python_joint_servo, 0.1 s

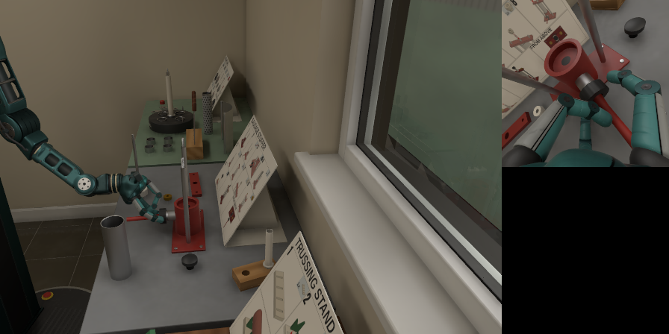R joints 12 6 53 137 -40 9, 577 -48 76, 82 -10 -57, -54 -48 -69, 65, tips 0 29 107, 40 23 153, -40 23 153. Torso joints 845. Base. Camera 934 -1087 766, -8 89 -45, 100 9 1
arm.servo_j([0.217, 0.108, 0.916, 2.394, -0.705, 0.156])
arm.gripper.move(0.065)
arm.move_thumb(0.000, 0.029, 0.107)
arm.move_index(0.040, 0.023, 0.153)
arm.move_middle(-0.040, 0.023, 0.153)
torso.move(0.845)
base.move(0.000, 0.000, 0.000)

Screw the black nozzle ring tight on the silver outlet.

arm.servo_j([0.120, 0.141, 0.756, 2.588, -0.759, -0.400])
arm.gripper.move(0.066)
arm.move_index(0.041, 0.024, 0.153)
arm.move_middle(-0.041, 0.023, 0.153)
